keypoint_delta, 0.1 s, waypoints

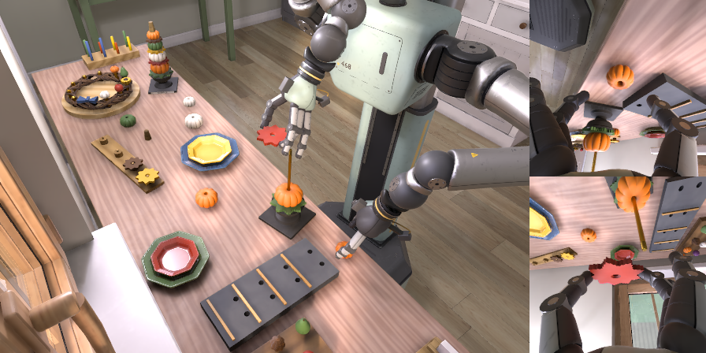R 21 559 754, -49 83 -27, 50 2 -86, 66, tips 0 -46 145, 23 79 145, 0 38 147, -23 79 145. L 203 777 608, -38 91 19, -45 0 -90, 86, tips 0 53 145, 23 -103 129, 0 -50 147, -23 -102 129. Base. Camera 839, -1 68 73, 100 1 0

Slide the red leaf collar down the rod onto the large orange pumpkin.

R533497484508500478500499507t500509500i500500500m500486498r500500500 L499500500498501496502499504t500500500i500499499m500500500r500500500 B500499500
